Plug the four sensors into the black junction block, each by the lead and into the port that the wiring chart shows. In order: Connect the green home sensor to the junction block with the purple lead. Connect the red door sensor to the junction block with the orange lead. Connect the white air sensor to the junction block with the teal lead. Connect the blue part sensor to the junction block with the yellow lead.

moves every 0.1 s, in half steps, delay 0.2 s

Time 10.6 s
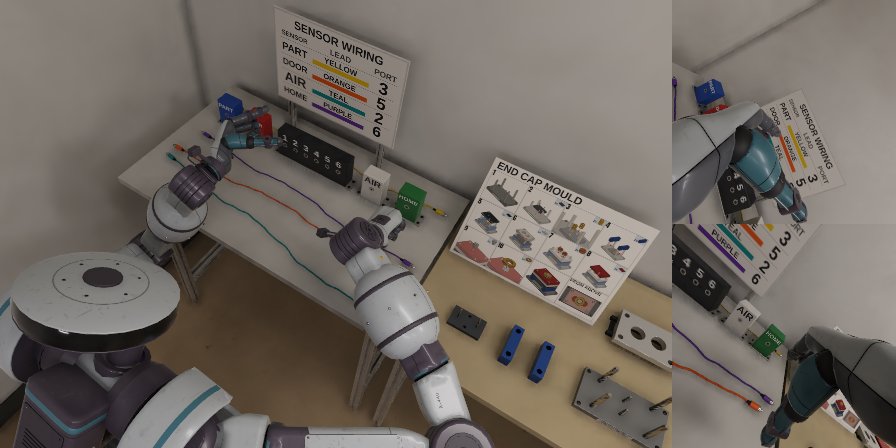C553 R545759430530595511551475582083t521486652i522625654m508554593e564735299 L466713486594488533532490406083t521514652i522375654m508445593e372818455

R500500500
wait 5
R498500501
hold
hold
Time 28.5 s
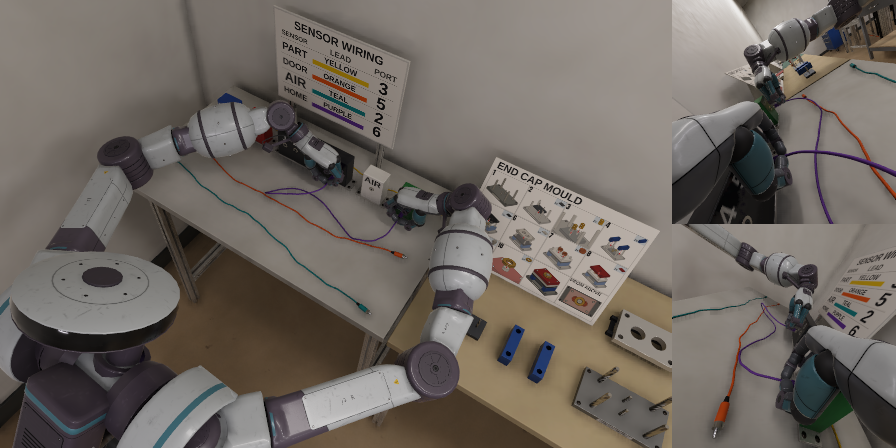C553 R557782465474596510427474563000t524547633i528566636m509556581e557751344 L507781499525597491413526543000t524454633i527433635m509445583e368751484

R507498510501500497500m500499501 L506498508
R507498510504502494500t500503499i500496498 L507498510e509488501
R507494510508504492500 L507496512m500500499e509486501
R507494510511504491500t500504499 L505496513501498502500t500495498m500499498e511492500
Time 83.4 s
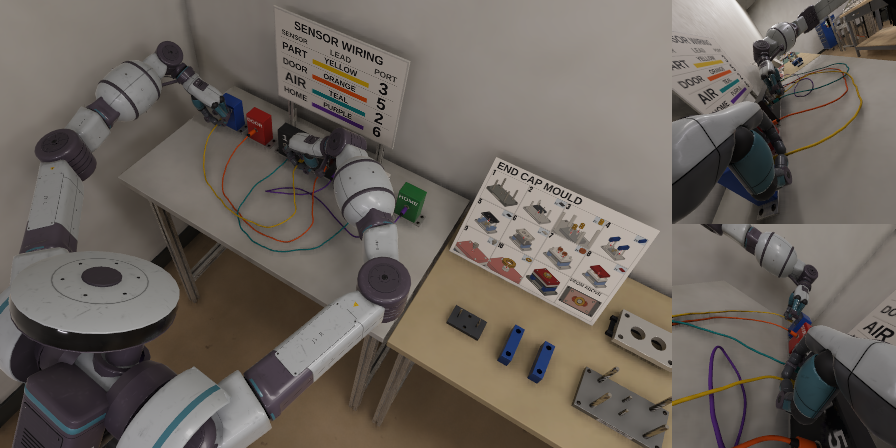C553 R483781515483597519426475563000t524547633i528568636m509555582e535735382 L416781559524597491413526543000t524453633i527431635m509445582e332744482

R511498515 L509496511i501504498m500500499
R513500514i500496497 L508498514t500495498m500499498
R516502517500502500500t499505498i500495497 L509500516i501505497m500499498
R521504519t499506498 L511502517t500494498i501506497
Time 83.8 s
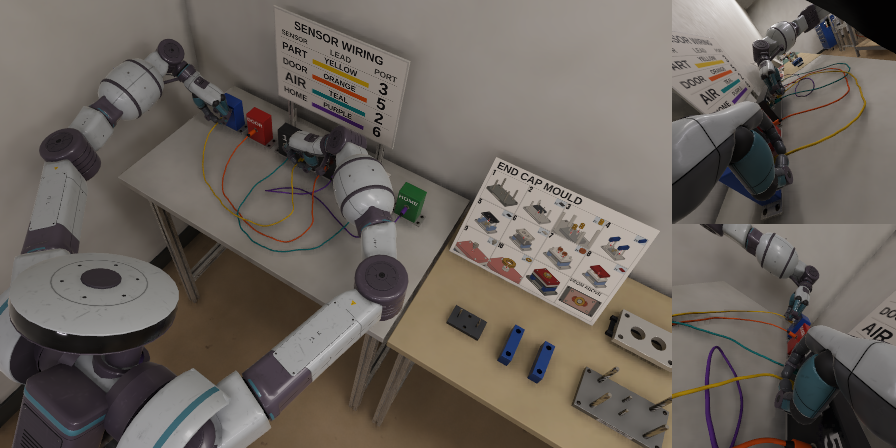C553 R483780516483597519426475562000t526547633i528568636m509555582e534735383 L416780561524597492413526543000t525453633i528431636m509445581e336744483

R504506505500500500500i501494497 L504506505t500493497m500500499
Rt499507497m500500499 Lm500500499
Ri502493496 Li501507496
Rt500508497i502492496m500500498
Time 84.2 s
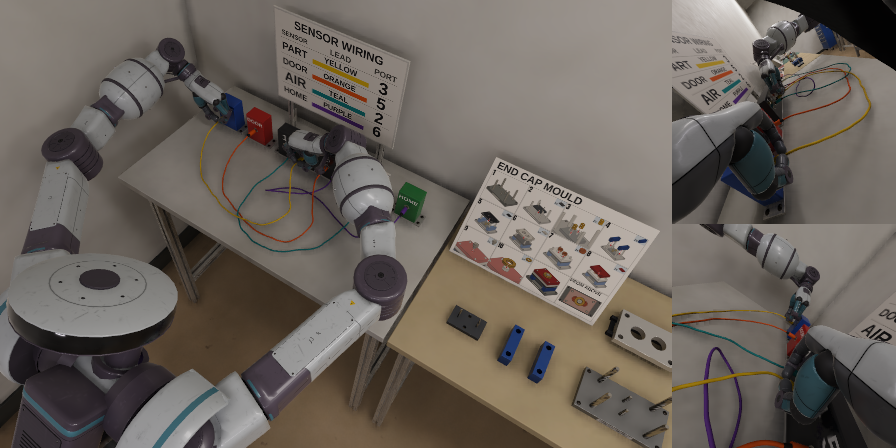C553 R483780516483597519426475562000t525547633i527568636m509555582e534735383 L417780561524597492413525543000t526452633i528431636m509444579e336744483

R507500506
hold
Rm500501499
R503502501 L502500499
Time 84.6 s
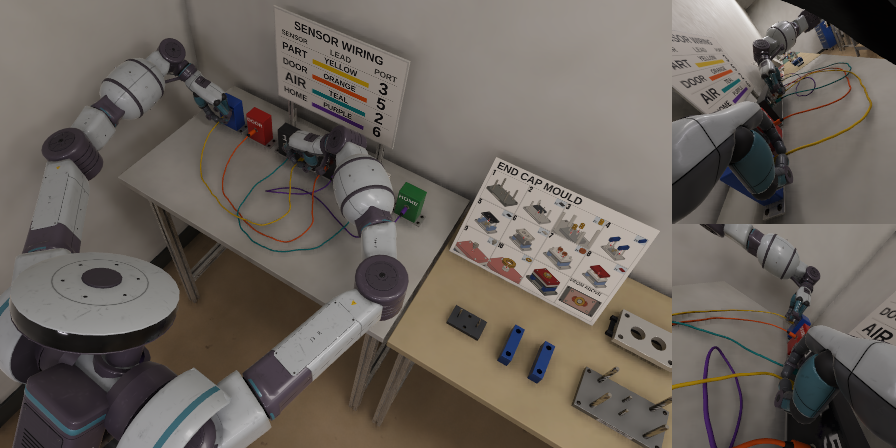C553 R483780516483597519426475562000t526547634i528568636m509555580e534735383 L417780561524597492413525543000t525452633i527431636m509444579e336744483

R498500496 L497498493
R496500495 L496498491
Li501506497
Rt500505497i500494496m500500499 Li501507496
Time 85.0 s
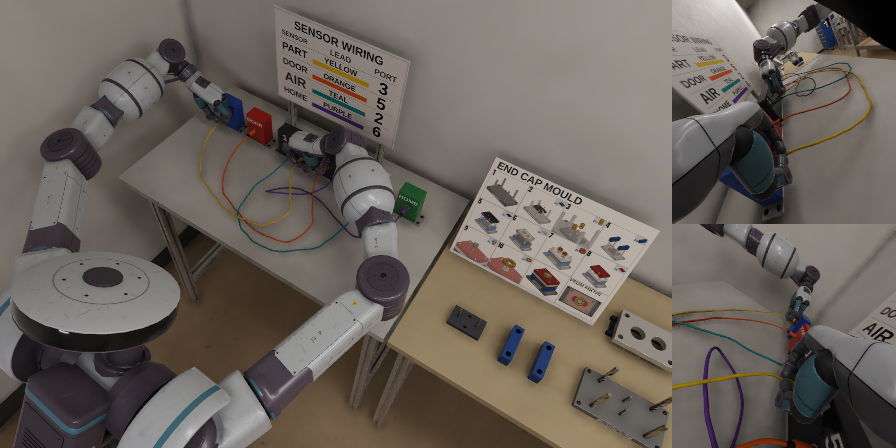C553 R483780516483597519426475562000t525548634i528568636m509556579e535735382 L417780560524597492413525543000t524452633i527432636m509444579e334744482

Rt500503498i500496497
Rm500499501
R499500498m500499502
hold
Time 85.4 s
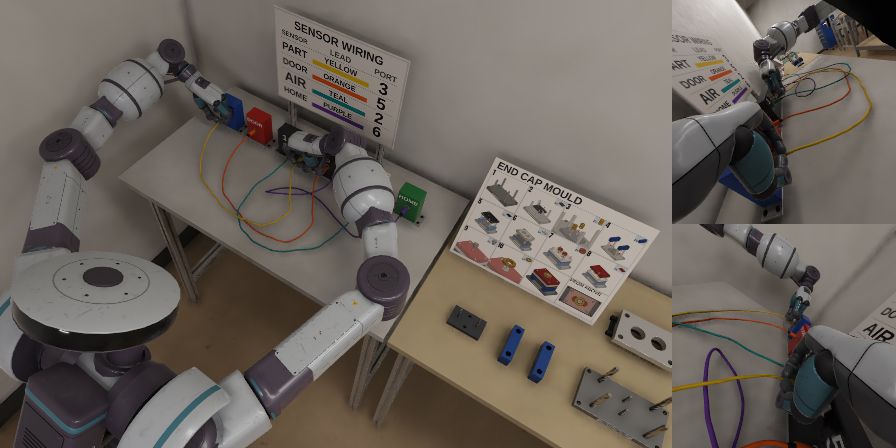C553 R482780516483597519426475562000t524547633i527568636m509556579e535735382 L417780560524597491413525543000t524452633i527432636m509444579e334744482

R497498497 L497500497500500500500
hold
R497498497
L498498496
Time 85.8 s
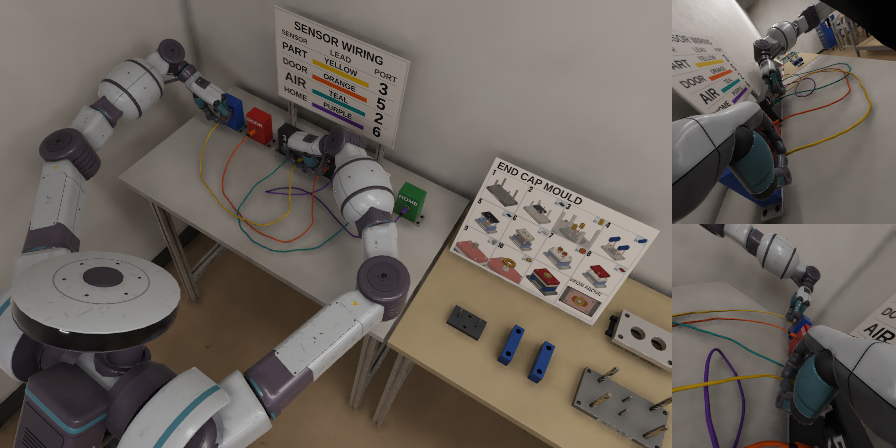C553 R482780515483597519426475562000t524547633i528568636m509555580e535735382 L417780560524597491413525542000t524452633i527432636m509444579e334744482

hold
L499498498
hold
hold
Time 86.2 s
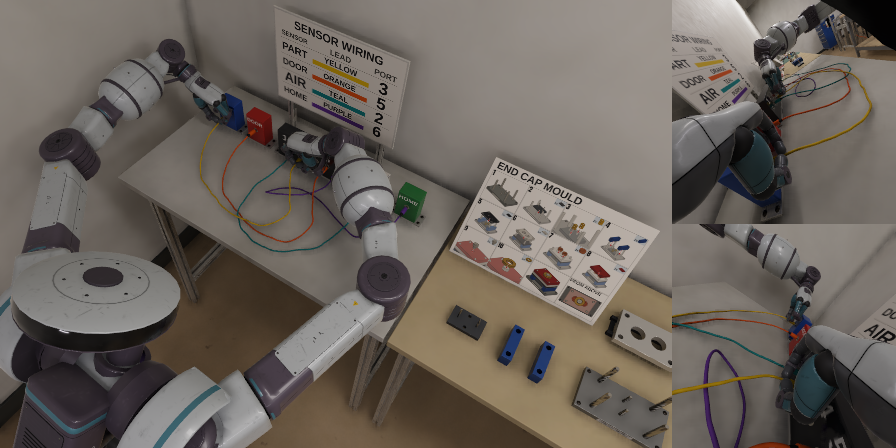C553 R482780515483597519426475562000t524547633i528568636m509555580e535735382 L417780560524597491413525542000t524452633i527432636m509444579e334744482

hold
L500500500
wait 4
R499500498 Lt501495498i501505497m500500501
R497500497 L499498498t501501499i500498499m500501506
R495500493 L494494496t500508501i499492500m500499509
R494500492 L490488491t500510502i499490500m500501511
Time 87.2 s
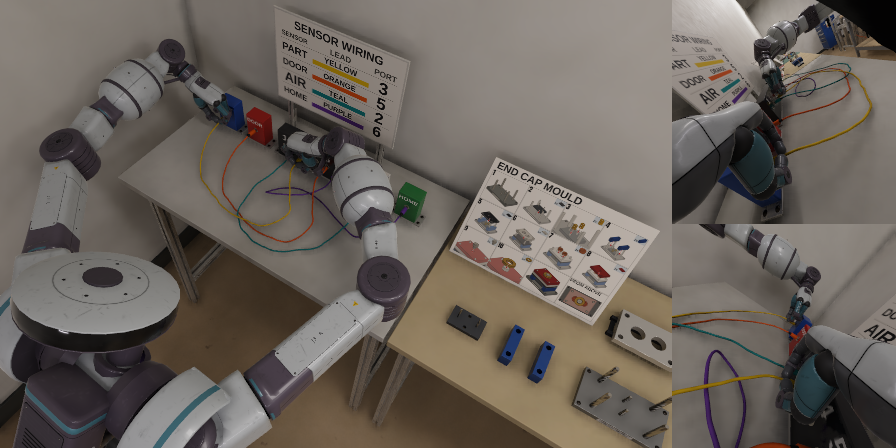C553 R482780515483597519426475562000t524547633i528568636m509555580e535735382 L417780560524597491413525542000t524453633i527431635m509445581e334744482

R496500491 L489474494t500508500m499501508
R499500492 L493464499
R504502494498500501500 L490462498t500501499m500500502
R505504496 L491468493
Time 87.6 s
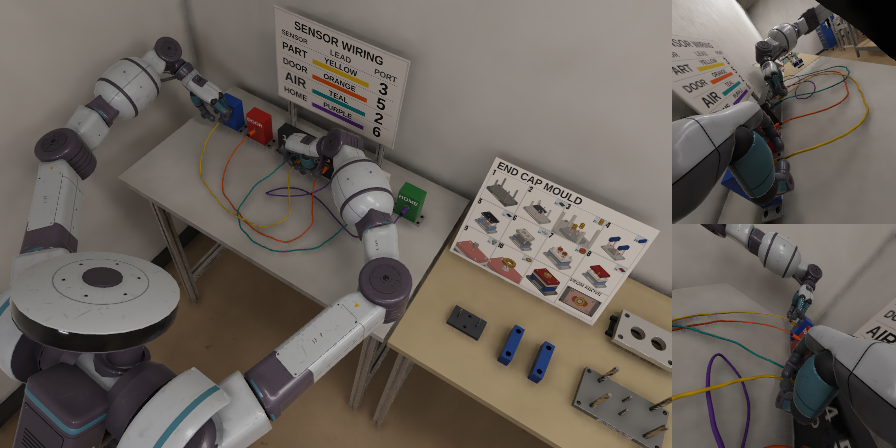C553 R480780513483597519426475562000t524547633i528568636m509555580e536735380 L415775559524597492413525542008t524462633i526422635m508446592e332742482

R504504498 L505476481501498497500
L528486469501498493500e468502492
R502500499 L548498460502498490500e468508492
L561504459504498490500e475514493
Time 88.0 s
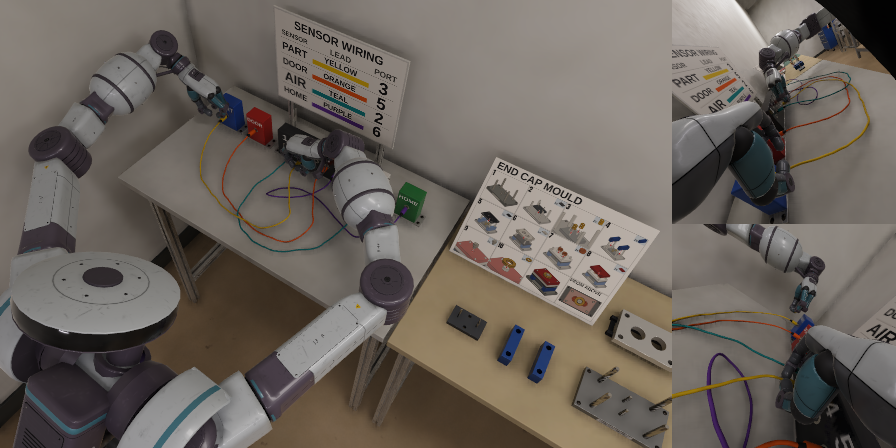C553 R481781513482597518426475562000t524547633i528568636m509555580e536735380 L416770555526596493413527542008t524462633i526421635m509446593e327742481

L558510462504498490500e481516495
L550508470502498490500
L536506478501500493500
L526504485502500495500
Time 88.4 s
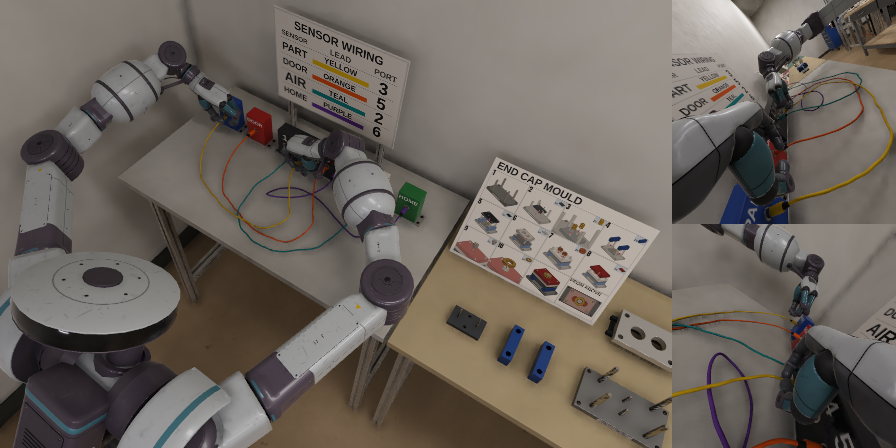C553 R482781513482597518426475562000t524547633i528568636m509555580e537735380 L428771548532595496414531542008t524462633i526421635m509446593e323744480

L514502492
hold
hold
hold
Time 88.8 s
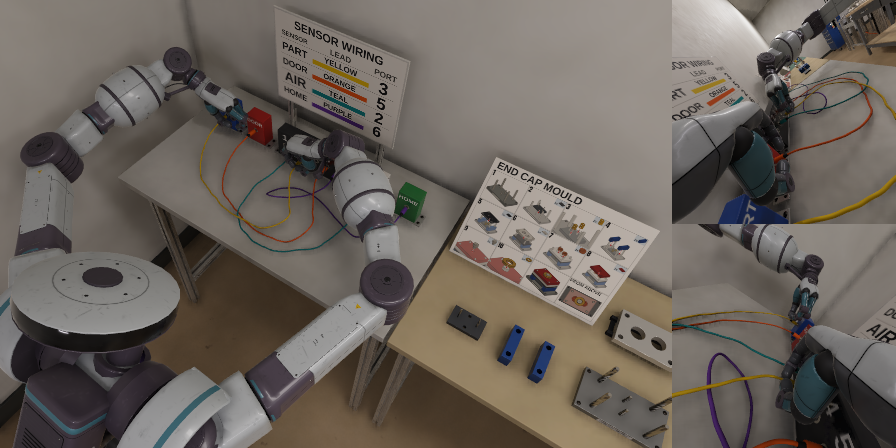C553 R481781513482597518426475562000t524547633i528568636m509555580e537735380 L432772546534594497415532542008t524462633i526421635m509446593e323745479

hold
hold
R503500501
hold
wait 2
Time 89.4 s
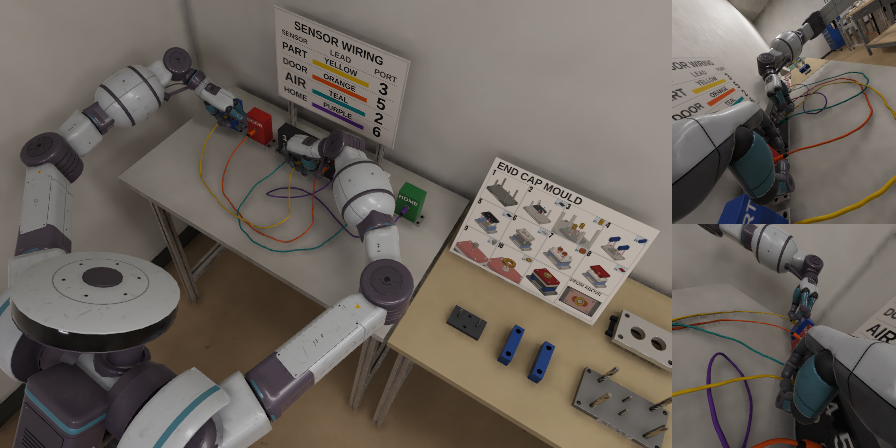C553 R482781513482597518426475562000t524547633i528568636m509555580e536735380 L432772546534594496415532542008t524462633i526421635m509446593e323745479

R501500502
R503500503
R504500505
R504500505502502499500
R502500506
R503500507
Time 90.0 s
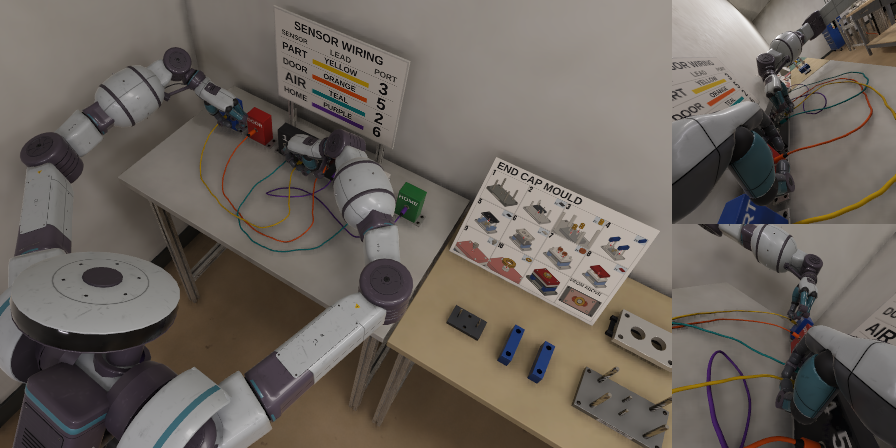C553 R482781514482597518426475562000t524547633i528568636m509555580e536736380 L432772546534594496415532542008t524462633i526421635m509446593e323745479

R504500509
R507502510
R507500510
R507498510
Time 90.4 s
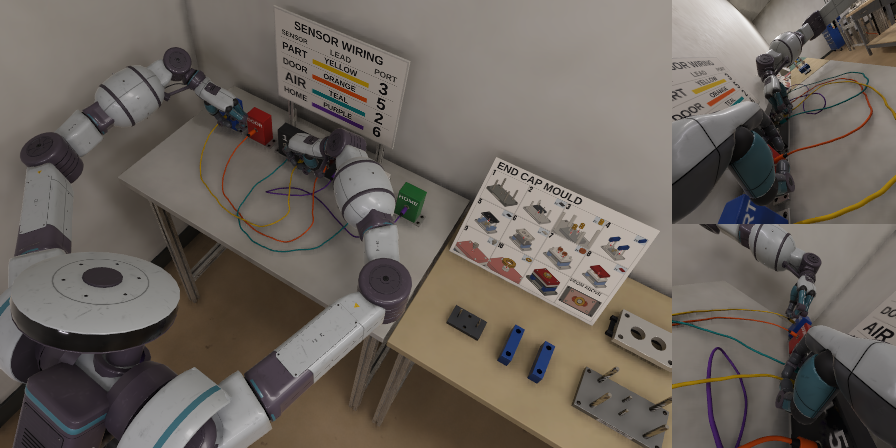C553 R483781515483597519426475563000t524547633i528568636m509555580e535736382 L432772546534594496415532542008t524462633i526421635m509446593e323745479

R507496510t500505498i501495497m500500501
R509496511i501494497m500501500
R510498513t500506498m500501499
R513500514t500507497i501493496
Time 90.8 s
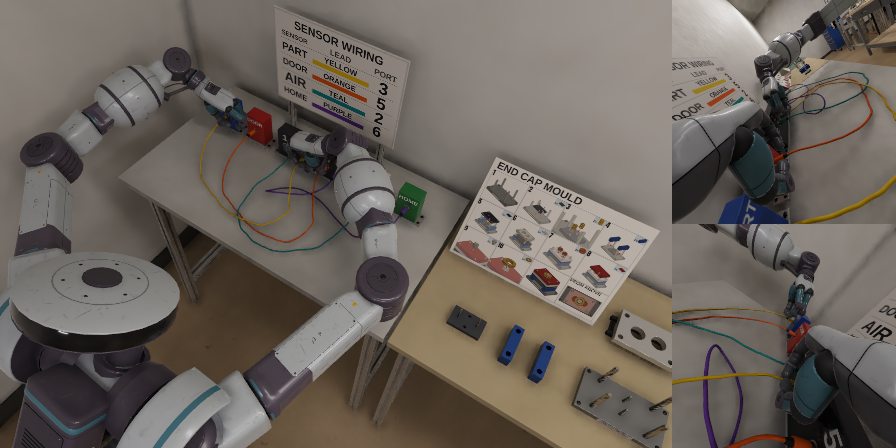C553 R484781517483597519426475562000t525547633i528568636m509555581e534737383 L432772546534594497415532542008t524462633i526421635m509446593e323745479

R514502513i501492496m500500498e493496505
R516502513t499508497
R520498516
R521500519
